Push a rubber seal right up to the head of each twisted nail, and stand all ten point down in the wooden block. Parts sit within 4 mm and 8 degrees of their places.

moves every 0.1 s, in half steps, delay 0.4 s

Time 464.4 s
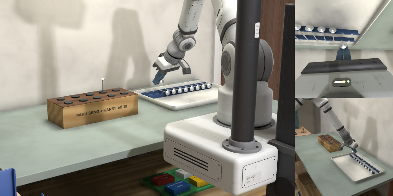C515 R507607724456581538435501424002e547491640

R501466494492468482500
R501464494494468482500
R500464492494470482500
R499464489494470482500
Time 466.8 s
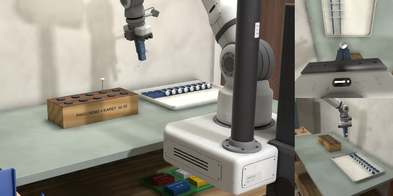C515 R493581701518597517566501425002e528482621

R475498475515468489500
R475496477515470489500
R475498477517470490500
R475498477518468492500
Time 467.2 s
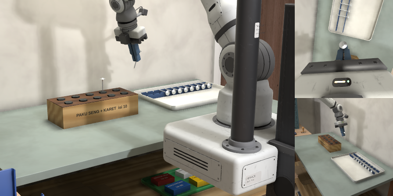C515 R488581696521593532582501443002e525478614

R473496477518468494500
R473496477517470496500
R471496476517470498500
R471498476519468499500
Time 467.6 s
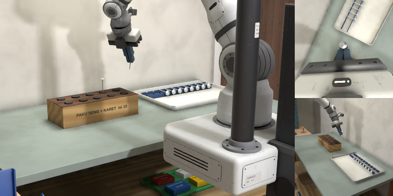C515 R483580691518586548593501464002e524475608

R471498476519468499500
R473504477517470498500
R474512479515474498500
R482538483511484499500
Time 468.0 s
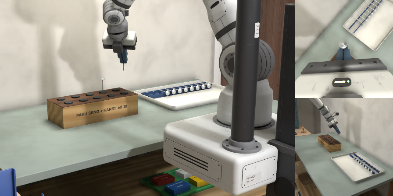C515 R476580686507578562599502486002e524473602

R492564492
R497564497
R498546500
R500522498
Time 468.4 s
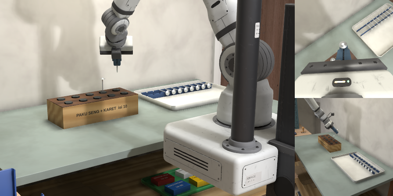C515 R471583681496571571600501505002e522473600

hold
R502502500
hold
hold
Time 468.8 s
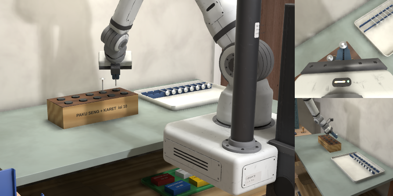C515 R471594681496570571600501505002e516478604

R500500500
R500504502
R500510502
R500512500
R500512500
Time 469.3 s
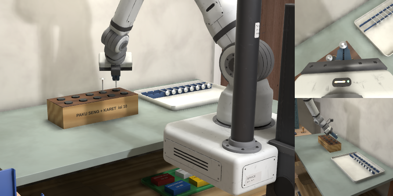C515 R471594681496570571600501505002e516478604

R500512498
R500514500498500500500
R500514502
R500516502496498499500
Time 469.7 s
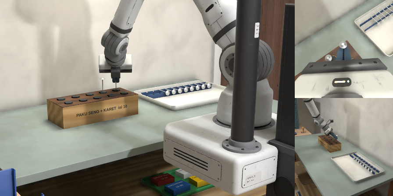C515 R471597681496570571600501505002e515479605

hold
hold
hold
hold
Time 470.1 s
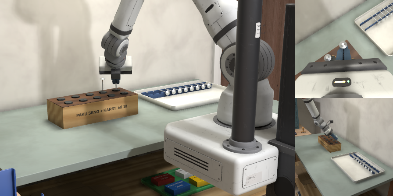C515 R471597681496570571600501505002e514480606

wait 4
R500510500498500500500
R500504498
R500500498
hold
R500498498500500500500
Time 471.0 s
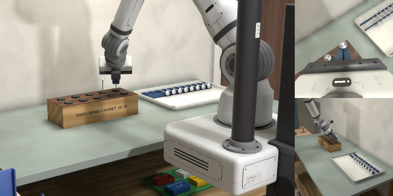C515 R471597681496570571600500506002e514480606

hold
hold
hold
hold
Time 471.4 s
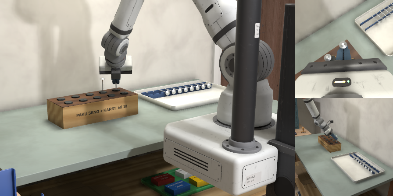C515 R471597681496571571600500505002e514479606

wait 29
R497500497
R491500496
R493500496
hold
R497498497
R497496497
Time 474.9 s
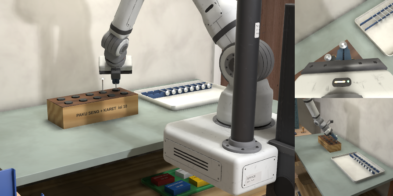C515 R470597680496571571600500505002e514479605

hold
hold
R502500500
R505502503
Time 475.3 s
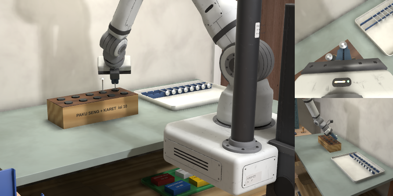C515 R470597680497570571600500505002e514479605

R507500504
R505500503
hold
hold
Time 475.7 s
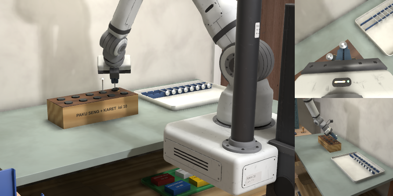C515 R470597680496571571600500505002e514479605

hold
R500486500
R502476499
R512474484
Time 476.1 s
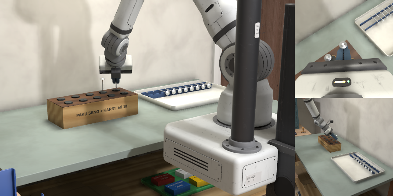C515 R471597681496571571600500505002e515479605

R522480470
R530490454
R535500449
R528508464
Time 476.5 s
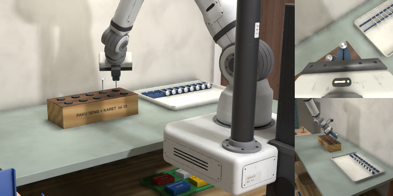C515 R472593680496571571600500506002e517477603

R513516483
R503514495
hold
hold
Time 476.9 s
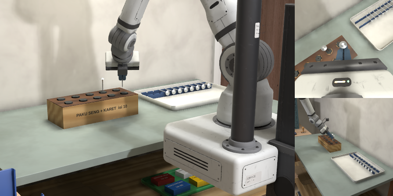C515 R478592670496570571600500506002e520473598

hold
R498500500500500502500
R498504501
R500508500
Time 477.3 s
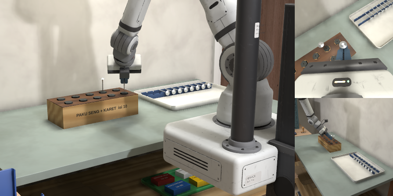C515 R479594670496571571600500505002e520473599

R500512500
R500514500
R500514500
R500512500
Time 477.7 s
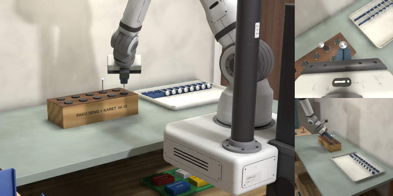C515 R478595670495571571600501505002e519474599

R500512502498500500500
R500514502
hold
hold
